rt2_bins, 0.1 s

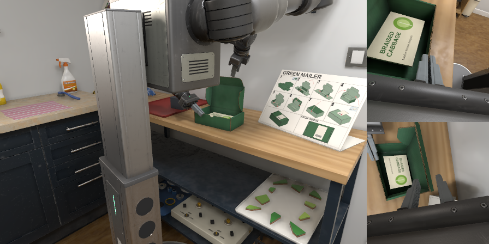R 527 107 273, 34 50 -79, 86 18 48, 32. L 399 212 62, 18 -80 -57, -98 -22 -1, 3. Base. Camera -388 -677 429, 57 75 -33, 79 -61 -3

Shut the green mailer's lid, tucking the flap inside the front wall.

0 128 128 129 128 129 128 180 128 128 128 128 128 128 255 128 128 128
